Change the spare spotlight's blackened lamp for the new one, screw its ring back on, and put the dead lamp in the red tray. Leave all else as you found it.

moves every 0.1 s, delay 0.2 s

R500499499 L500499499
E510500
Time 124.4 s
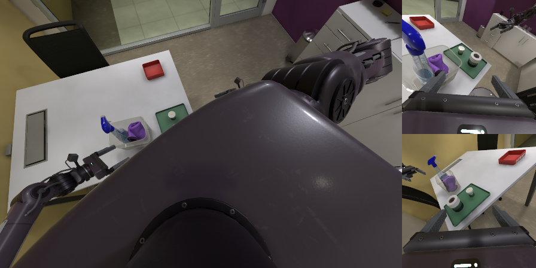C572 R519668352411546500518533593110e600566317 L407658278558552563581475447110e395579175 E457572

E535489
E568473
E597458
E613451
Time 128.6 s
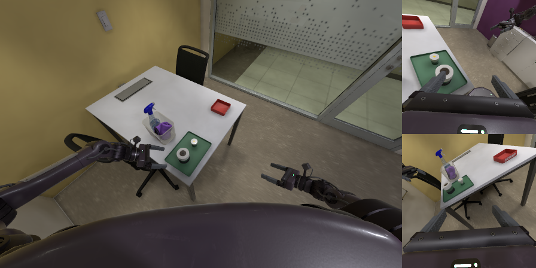C556 R587672311431546556571533561110e626570229 L454663323584552514530475408110e379584253 E495556

B513452578
B513451580
B513451581
B513451581
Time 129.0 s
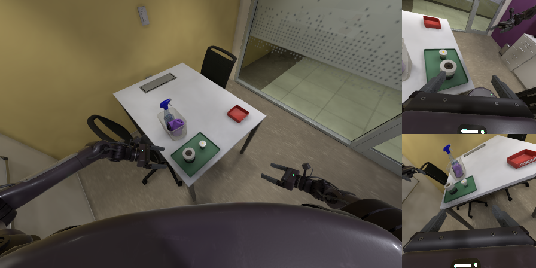C556 R586672311431546556571534561110e628570233 L453662323584552514530475408110e380584251 E495556

B514452580
B513452579
B512454577
B512456573
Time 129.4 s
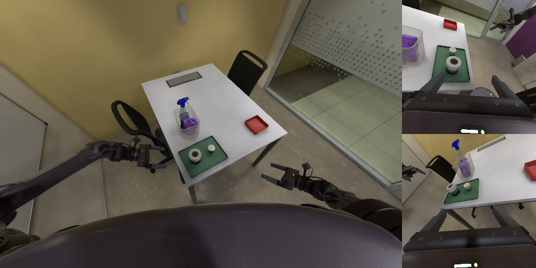C556 R586672311431546556571534561110e628570233 L453663323584552514530475408110e380584250 E495556

B511458568
B510461563
B508465558
B507469551
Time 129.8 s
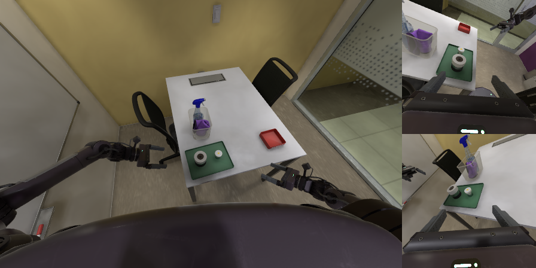C556 R586673311431546556571534561110e628570233 L453663323584552514530475408110e379584250 E495556

B506473544
B506478537
B504482529
B503487521
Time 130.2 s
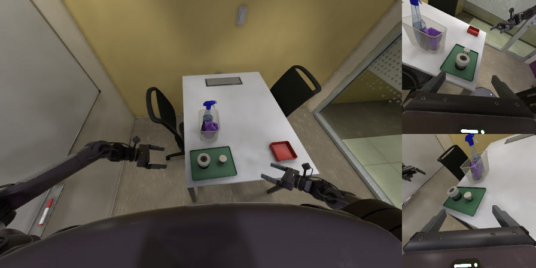C556 R586672311431546556571534561110e627570230 L453662323584552514530475408110e378584251 E495556

B501492513
hold
hold
hold
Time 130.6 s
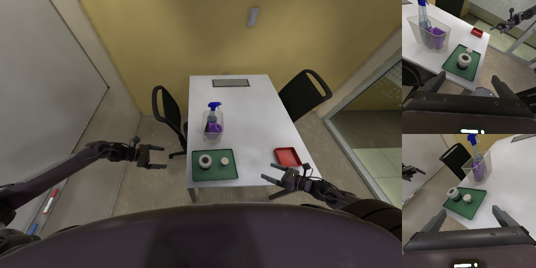C556 R586673310431546556571534561110e627570232 L453663322584552514530475408110e379584249 E495556

hold
hold
hold
hold
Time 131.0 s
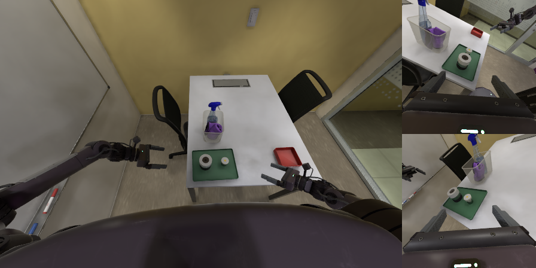C556 R587672311431546556571534561110e628570233 L454663323584552514530475408110e380584250 E495556

hold
hold
hold
R499500499
R500504499e500505500 L500504499e501505501
